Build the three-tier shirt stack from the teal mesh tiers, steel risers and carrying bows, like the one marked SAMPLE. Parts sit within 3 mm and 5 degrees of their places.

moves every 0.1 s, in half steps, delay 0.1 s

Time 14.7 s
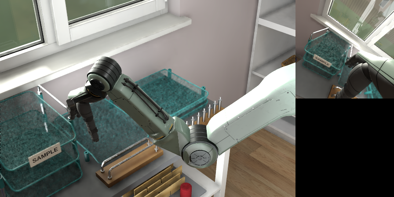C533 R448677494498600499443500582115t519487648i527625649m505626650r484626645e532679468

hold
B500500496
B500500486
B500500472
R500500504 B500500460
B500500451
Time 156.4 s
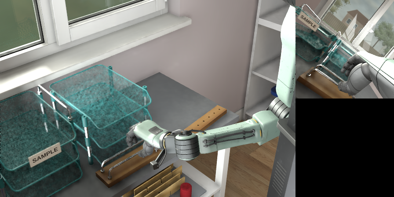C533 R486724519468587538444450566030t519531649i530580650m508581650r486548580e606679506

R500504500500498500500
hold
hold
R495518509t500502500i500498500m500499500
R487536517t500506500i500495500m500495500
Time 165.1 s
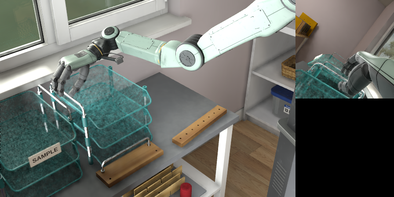C533 R423684552460585466433447448030t519532648i531581650m508581650r486549578e535645545

hold
R500490500
R500474500
R505454498500502500500
R512438496500508500500
R518442492500514500500
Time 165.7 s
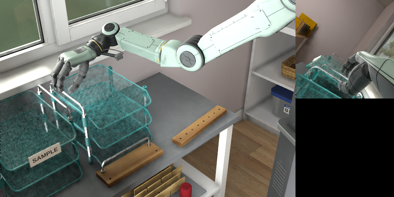C533 R423679552460585466433447448030t519531648i531581650m508581650r486548579e536646545

R527462487499518502500
R532482484499522502500
R535494481499528502500
R540500479499532502500
R545504479499534504500
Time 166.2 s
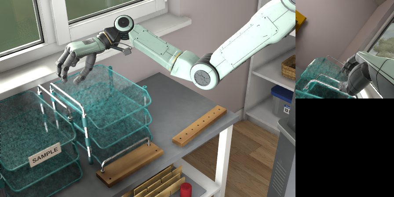C533 R430669549453585475424447462030t519531648i531581650m508581650r486548579e548660535

R547506477499534504500
R545506477499534504500
R545506477499536504500
R546508475500536504500
R546508475502534505500
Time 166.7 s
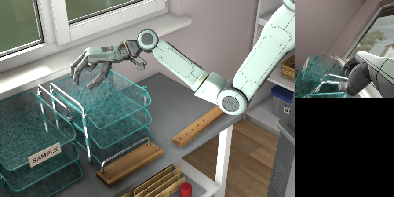C533 R443671543445583491418444491030t519531648i531581650m508581650r486548579e569674520

R545506477500534504500
R545506477500534504500
R543508478502530505500
R538506478502528505500
R536506479503528503500
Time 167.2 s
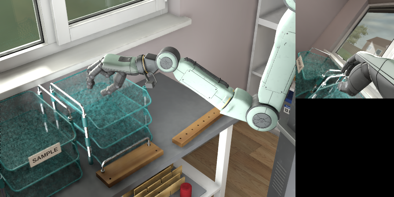C533 R455672538441580511422440516030t519531648i531581650m508581650r486548579e589679507

R533506481501526503500
R532506482501526503500
R532506482503526503500
R532504482503526503500
R534506483502528501500
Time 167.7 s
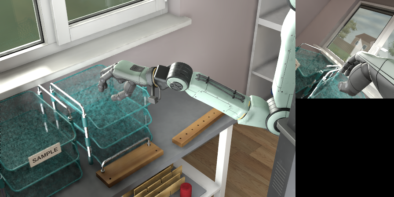C533 R465673533443577527431437534030t519531648i531581650m508581650r486548579e601680503

R535516481502530501500
R538532480504532501500
R535556481504530501500
R527582485502524501500
R521600491502518501500
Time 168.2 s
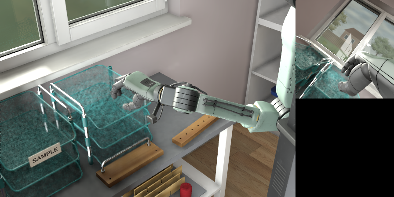C533 R475681528451575544444434551030t519531648i531581650m508581650r486548579e606680504

R513604494502512501500
R508604495500508500500
R506602496498506499500
R505598498
R503594499499502497500
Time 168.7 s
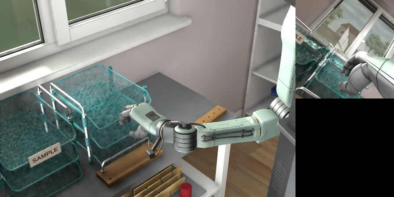C533 R479709526455574550451433556030t519531648i531581650m508581650r486548579e606680505

R503576499
R501548498
R500526500
R500512500500500500500
hold
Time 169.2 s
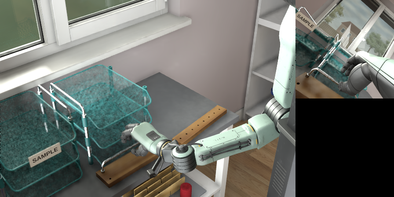C533 R480726526456574551451433556030t519531648i531581650m508581650r486548579e603680504

hold
hold
R499502502
R492516510t500503500i500496500m500496500
R484530520t500504500i500495500m500495500
R480536524t500504500i500495500m500495500
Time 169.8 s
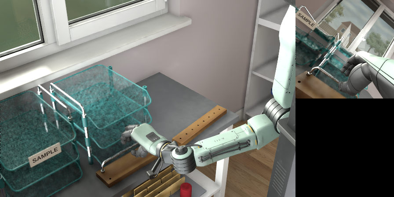C533 R479728527456574551451433556029t519532648i531580650m508580650r486548579e601680504

R481534523t500504500i500495500m500495500
R489520513t500503500i500495500m500495500
Rt500503500i500495500m500495500
Rt500504500i500495500m500496500
Rt500504500i500495500m500496500
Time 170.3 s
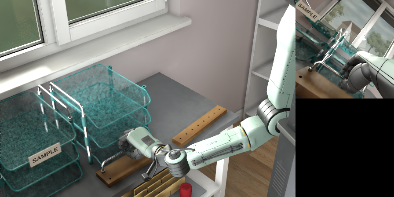C533 R475735531456574551452433556014t519538648i531571650m508569649r486548579e596680503

Rt500504500i500494500m500496501
Rt500504500i500494500m500499500
Rt500501500i500499500
Rt501506498i499497498m500497498r500500499
Rt501512496i498495497m499494497r500500496
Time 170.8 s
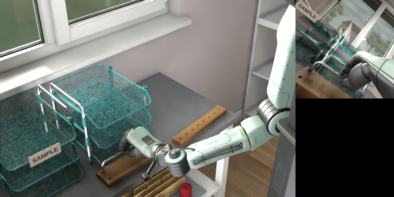C533 R475735531456574551452433556006t519541649i531566651m508567650r486548579e596680503

Rt501515495i498493497m499493497
Rr500500496
Ri499492498m500493497r500500497
R500498500r500500497
R500484500r500501497
